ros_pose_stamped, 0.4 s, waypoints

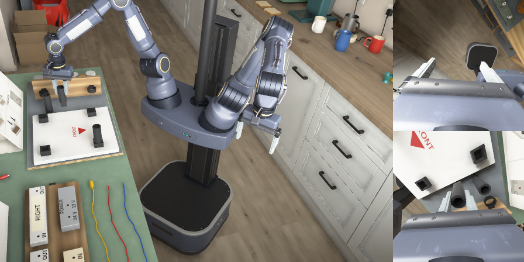R 390 -453 970, 0 0 -100, 50 -87 0, 31. L 355 416 1115, 0 0 -100, 0 -100 0, 110. Base. Camera 1268 656 1879, -69 -35 -63, -51 85 9
right_pose: {position: {x: 0.3896, y: -0.4528, z: 0.9699}, orientation: {x: 0.966, y: 0.258, z: 0.000, w: 0.001}}
right_gripper: {position: 0.0308}
left_pose: {position: {x: 0.3549, y: 0.4158, z: 1.1147}, orientation: {x: -1.000, y: 0.000, z: 0.001, w: 0.000}}
left_gripper: {position: 0.1100}
base: {forward: 0.0000, left: 0.0000, turn_left: 0.000}

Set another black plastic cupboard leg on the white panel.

right_pose: {position: {x: 0.5328, y: -0.3642, z: 0.9809}, orientation: {x: 0.962, y: 0.274, z: 0.001, w: 0.001}}
right_gripper: {position: 0.0209}
left_pose: {position: {x: 0.3557, y: 0.4158, z: 1.1144}, orientation: {x: -1.000, y: 0.000, z: 0.000, w: 0.000}}
